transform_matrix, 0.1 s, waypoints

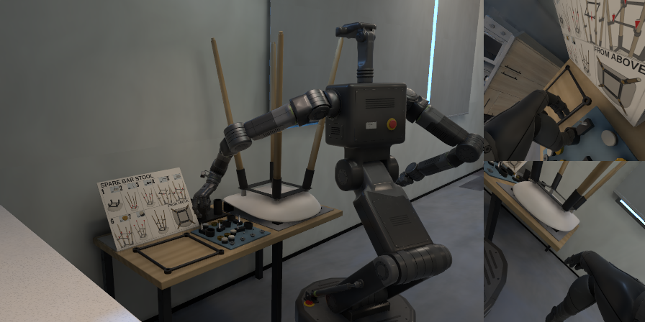R 189 -300 629, 15 8 -99, 85 49 17, 96, tips 15 -12 123, 21 106 124, 4 106 125, -13 107 122, -28 104 102. L 341 590 649, -20 -1 -98, 34 -94 -6, 29, tips 15 -25 124, 23 -69 125, 7 -69 125, -10 -41 66, -21 -39 60. Base. Camera -1357 1129 1266, 90 -39 -21, -39 -92 0
right matrix: -0.502 0.852 0.150 0.189 0.865 0.495 0.085 -0.300 -0.002 0.172 -0.985 0.629; gripper: 0.096; thumb: 0.015 -0.012 0.123; index: 0.021 0.106 0.124; middle: 0.004 0.106 0.125; ring: -0.013 0.107 0.122; little: -0.028 0.104 0.102
left matrix: 0.918 0.340 -0.204 0.341 0.345 -0.938 -0.012 0.590 -0.196 -0.060 -0.979 0.649; gripper: 0.029; thumb: 0.015 -0.025 0.124; index: 0.023 -0.069 0.125; middle: 0.007 -0.069 0.125; ring: -0.010 -0.041 0.066; little: -0.021 -0.039 0.060
base: 0.000 0.000 0.000

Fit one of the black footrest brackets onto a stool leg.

right matrix: -0.505 0.850 0.153 0.189 0.863 0.498 0.081 -0.300 -0.007 0.174 -0.985 0.629
left matrix: 0.899 0.378 -0.219 0.337 0.385 -0.923 -0.013 0.594 -0.207 -0.072 -0.976 0.637; gripper: 0.028; index: 0.024 -0.069 0.125; little: -0.021 -0.039 0.059
base: 0.000 0.000 -0.001
